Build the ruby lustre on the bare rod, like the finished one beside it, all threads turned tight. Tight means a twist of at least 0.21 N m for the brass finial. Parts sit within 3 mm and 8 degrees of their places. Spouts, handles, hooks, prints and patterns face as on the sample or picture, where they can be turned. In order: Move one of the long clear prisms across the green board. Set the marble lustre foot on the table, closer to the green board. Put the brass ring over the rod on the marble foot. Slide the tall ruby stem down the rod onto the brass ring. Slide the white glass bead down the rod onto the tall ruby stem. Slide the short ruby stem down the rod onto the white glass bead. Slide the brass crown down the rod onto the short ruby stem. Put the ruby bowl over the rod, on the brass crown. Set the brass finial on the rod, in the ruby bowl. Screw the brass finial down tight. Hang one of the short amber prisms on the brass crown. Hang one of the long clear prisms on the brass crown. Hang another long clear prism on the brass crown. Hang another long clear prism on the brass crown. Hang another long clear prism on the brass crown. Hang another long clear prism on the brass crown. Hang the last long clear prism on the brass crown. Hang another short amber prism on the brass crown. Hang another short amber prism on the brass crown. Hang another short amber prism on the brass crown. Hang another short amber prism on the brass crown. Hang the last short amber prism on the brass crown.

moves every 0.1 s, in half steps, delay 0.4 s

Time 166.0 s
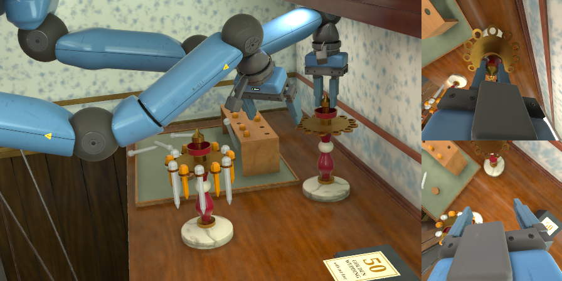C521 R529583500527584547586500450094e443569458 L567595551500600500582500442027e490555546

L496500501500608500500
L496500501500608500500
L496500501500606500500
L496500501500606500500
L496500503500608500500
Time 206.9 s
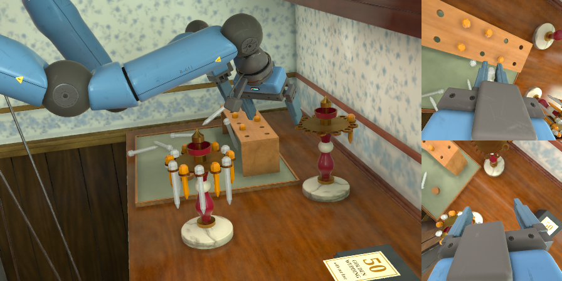C521 R529583500528584547586500450094e436547456 L511606611539592493526482405020e431581567

L571448449504518469500
L571450447504518469500
L570452445502516469500
L570454445502514469500
L572456443503514467500
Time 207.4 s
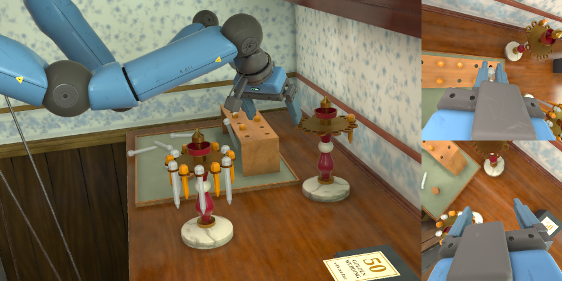C521 R529583500528584547586500450094e436547456 L531590597562577487502482402020e435580564

L572460443503514467500
L572464443501514467500
L574470442501512465500
L576476444501510465500
L575486448500508467500
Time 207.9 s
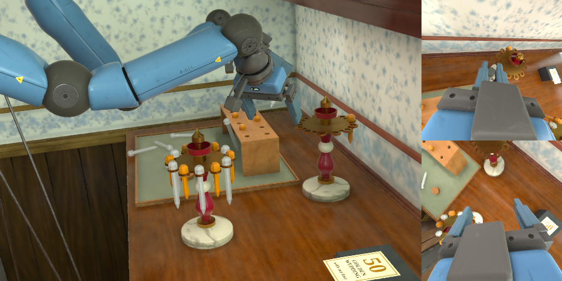C521 R529583500528584547586500450094e436547456 L552577582580556478482487402020e440579561

L572494453500508469500
L560506461499506476500
L543516473498504482500
L525520485500502490500
L511520494501500496500
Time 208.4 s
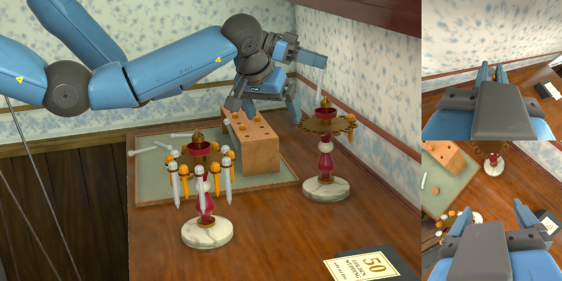C521 R529583500528584547586500450094e436547456 L573571566591529469469496405020e446576558

L504514497
L500510498
hold
L500500500
hold
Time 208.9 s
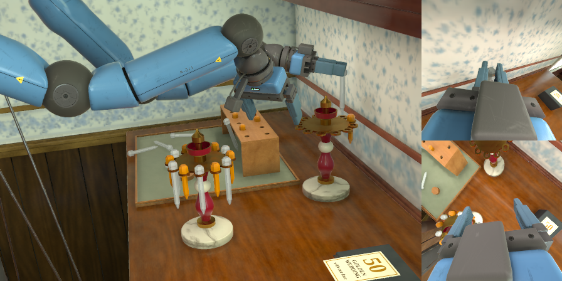C521 R529583500528584547586500450094e436547456 L582575560593517466466499406020e451573556

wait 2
L498500500
L498504500
L500510500
L500518498
L500530498
L498542500
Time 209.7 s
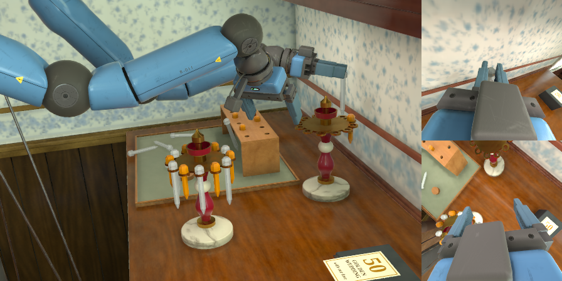C521 R529583500528584547586500450094e436547456 L582576560593518466466499406020e451573556

L498554500
L500564500
L500566500
L500560500
L498548500
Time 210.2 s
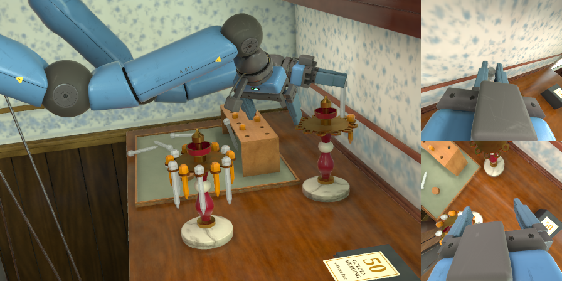C521 R529583500528584547586500450094e436547456 L582583560593517466466499406020e451573556

L498534500
L498518500
L500506500500500500510
L500502500500500500505
hold
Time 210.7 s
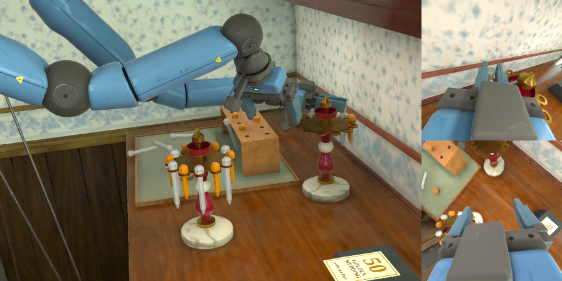C521 R529583500528584547586500450094e436547456 L582600560593517466466499406020e453572556

hold
hold
hold
hold
hold
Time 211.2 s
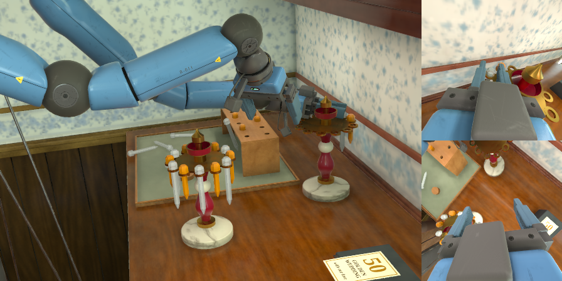C521 R529583500528584547586500450094e436547456 L582603560593517466466499406030e454571557

L494498501
L487496505
L473494509500502502500
L460492516503502504511
L446490525506502507500
L433490534509504513500
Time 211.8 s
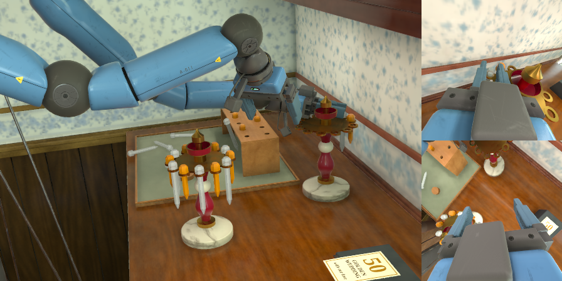C521 R529583500528584547586500450094e436547456 L581603560593517466466500406025e453572557

L422492540514508518500
L417494545517510523500
L414498550518510527500
L413502552520510527500
L413508552520512527500
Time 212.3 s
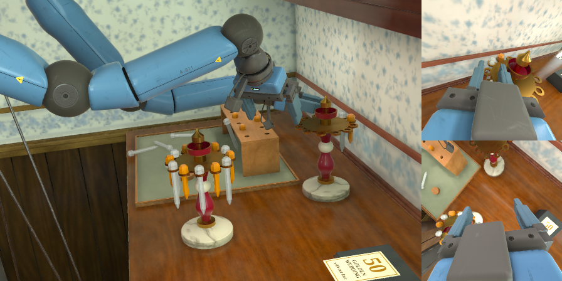C521 R529583500527584547586500450094e436547456 L569601566591525465464501407036e442579557

L411510553520512529500
L411514553520510529500
L411518553520510527500
L411522553520512529500
L411526555520512529500
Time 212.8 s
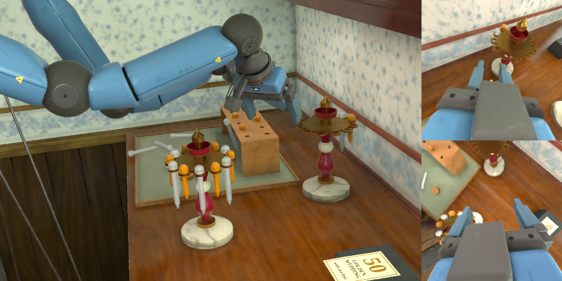C521 R529583500528584547586500450094e436547456 L545601580578551464455508411036e432582559

L411526555520512527500
L411530553520512529500
L411532553520512529500
L411534553520512527500
L411536555520510527500
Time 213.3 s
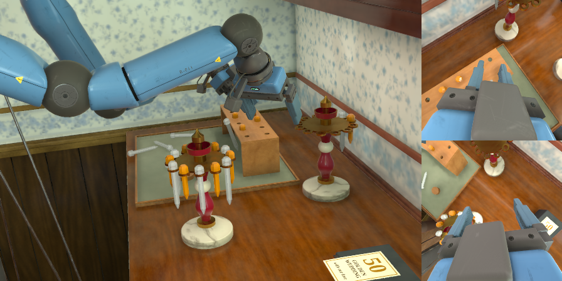C521 R529583500528584547586500450094e436547456 L520606595558576471444511418036e427583563

L413536554520510527500
L415540552520512527500
L417544552518512527500
L417546552518510527500
L419548551519510525500
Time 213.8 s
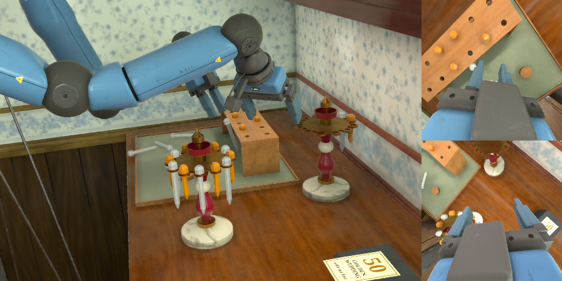C521 R529583500528584547586500450094e436547456 L495615610534592482434510426036e423584564

L422550548519510525500
L426550548517510523500
L439544539514508520500
L451536530511506516500
L468524521508504511500
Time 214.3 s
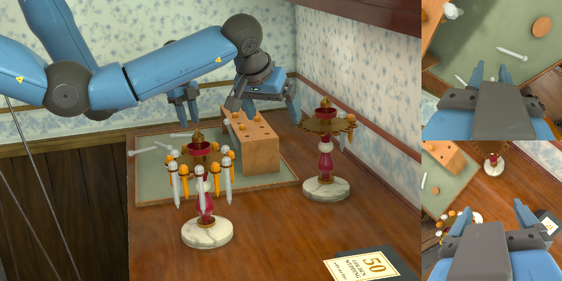C521 R529583500528584547586500450094e436547456 L472627625510599497426506433036e419585564

L482514512506502507500
L491506506503502504500
hold
hold
hold
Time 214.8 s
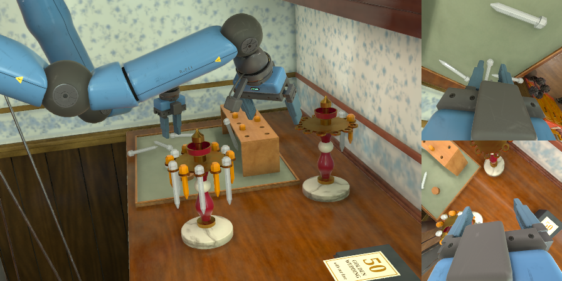C521 R529583500528584547586500450094e436547456 L457638635494599509421501438036e416586563

hold
L500508502
L501520504
L499536506
L498546509
L497544507
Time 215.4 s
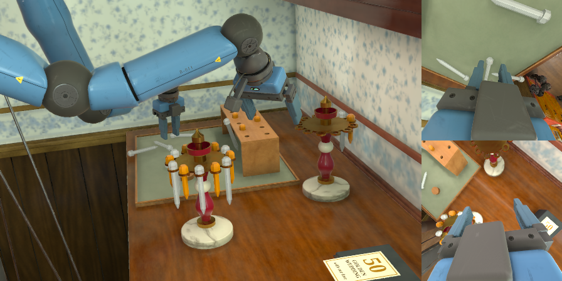C521 R529583500528584547586500450094e436547456 L456639636492599510421500439036e416586563

L497536505500502500500
L498524502
L498512500
hold
hold
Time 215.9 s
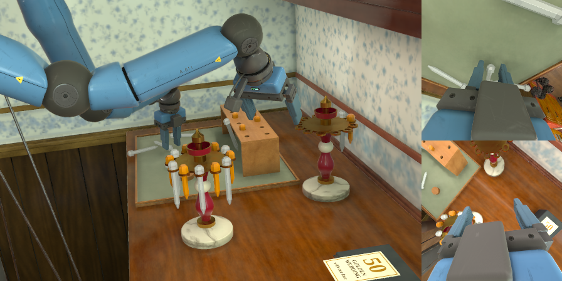C521 R529583500528584547586500450094e436547456 L455650637492599510421500439036e417585564

L500498500500500500471
hold
hold
L500500500
hold
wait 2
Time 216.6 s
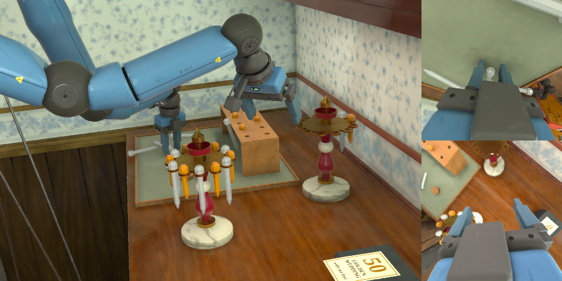C521 R529583500528584547586500450094e436547456 L455652638492599510420500440036e417585565

hold
L500492500
L502484498500500498500
L504470491499498496500
L509456482497498496500
L518444470494498493500
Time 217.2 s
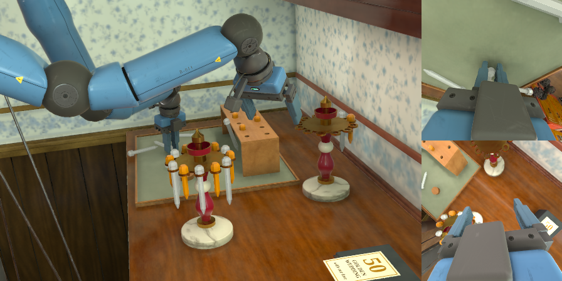C521 R529583500528584547586500450094e436547456 L455652638492599510420500440019e417585565

L526434458491496487500
L536430446488494482500
L545430438486494480500
L552430434485494477500
L555432432487494474500
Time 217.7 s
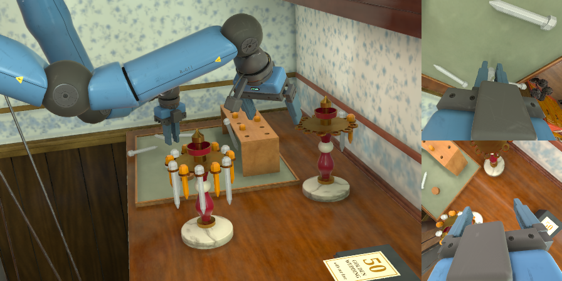C521 R529583500528584547586500450094e436547456 L458642634496600508421502439019e416586562

L557434431489492474500
L562434432488492472500
L564436432486494472500
L566438434485494475500
L568440433481494475500
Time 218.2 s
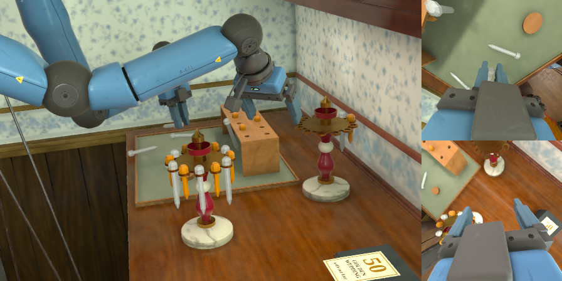C521 R529583500528584547586500450094e436547456 L470623617516599497426510434019e414588557

L570442433479494478500
L572444432478494482500
L574446432476494482500
L574448432478492482500
L574450432478492480500
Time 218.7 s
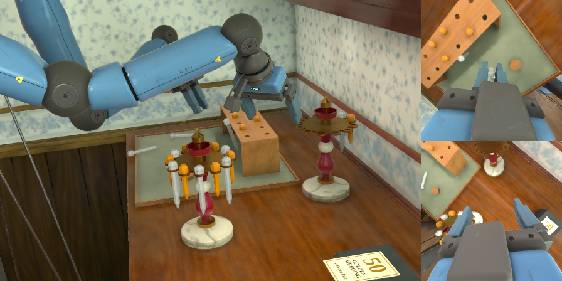C521 R529583500528584547586500450094e436547456 L488606598540591486434518427019e415588554

L576452432479492478500
L578454431481492477500
L580456431481492477500
L582460432481490475500
L583462434483490475500
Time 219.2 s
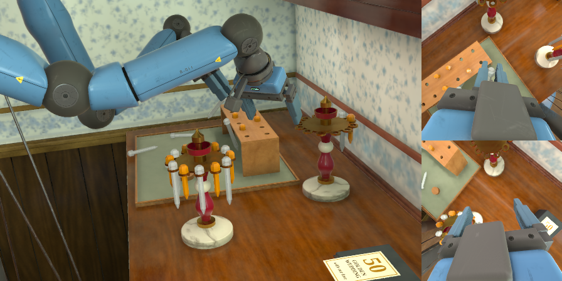C521 R529583500528584547586500450094e436547456 L508591579555578472442513420019e420587554

L583466436483490475500
L585470438481490475500
L587472437481492475500
L590474439483492475500
L590480443483490475500
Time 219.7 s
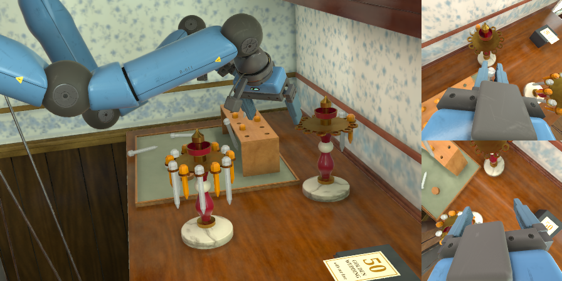C521 R529583500528584547586500450094e436547456 L529580560573559465451510413019e424586551

L587486448483490477500
L580490453485492478500
L568500462488492482500
L552510473491494487500
L532516485494496491500
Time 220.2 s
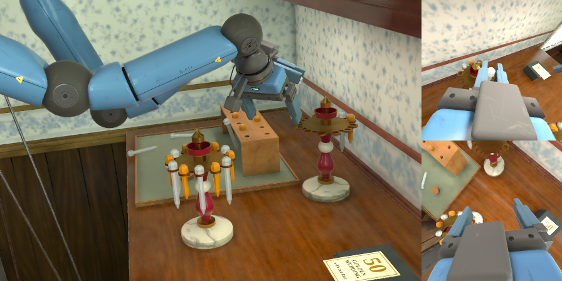C521 R529583500528584547586500450094e436547456 L554573543586535464460504409019e431585547

L517518492
L505514497
L502508500
hold
hold
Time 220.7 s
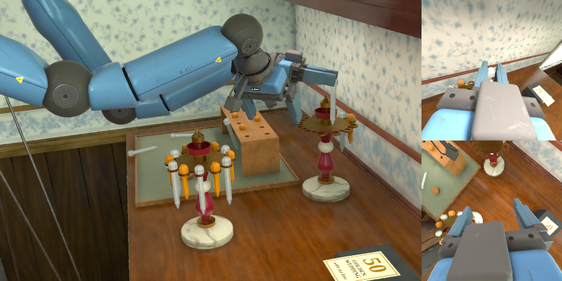C521 R529583500528584547586500450094e436547456 L570574533592518466465500406019e438582544

hold
L498500500500500498500
hold
hold
hold
L500500500
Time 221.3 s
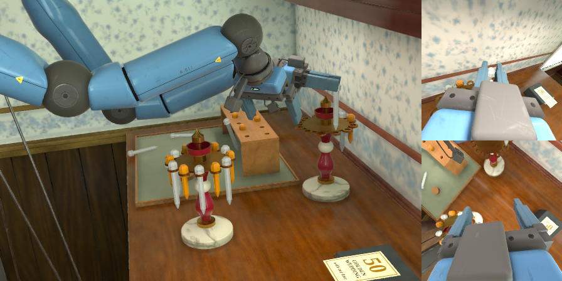C521 R529583500528584547586500450094e436547456 L571576533592518466466500406019e439582544

L500504500
L498510500
L498518500
L498530500
L498542500498500502500
L500554500
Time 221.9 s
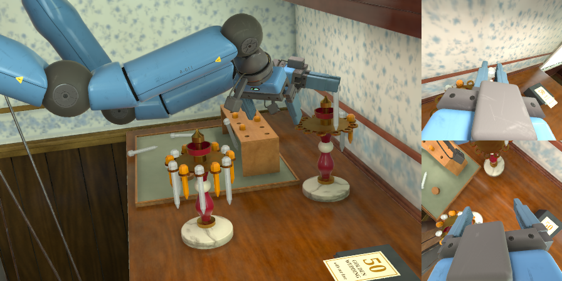C521 R529583500528584547586500450094e436547456 L571577533593517466466500406019e438582544

L500564500500500500500
L498566500
L498560500
L500546500
L500532500
